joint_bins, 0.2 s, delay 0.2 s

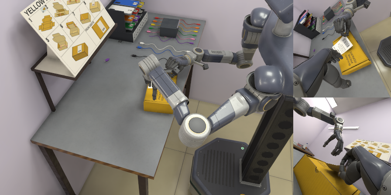R joints 88 27 -102 108 115 -33 -83, 459 -34 113, 50 72 -49, 28 40 87, 0, tips 17 38 108, 19 49 109, 7 45 63, -10 43 56, -22 41 51. L joints 40 89 -77 84 106 -80 -38, 495 118 149, -2 13 -99, -15 98 14, 76, tips 15 -2 124, 21 -92 125, 4 -92 125, -12 -92 121, -28 -94 108. Torso joints 537. Base. Camera 319 954 1005, 17 -67 -73, -97 -23 -2

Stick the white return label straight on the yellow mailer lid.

136 126 121 126 130 124 122 0 128 128 128 128 128 128 128 128 128 128 128 128 128 128 128 128 128 128 128 128 128 128 202 128 128 128 128 128 128 128 128 128 128 128 128 128 128 128 128 128 128 128
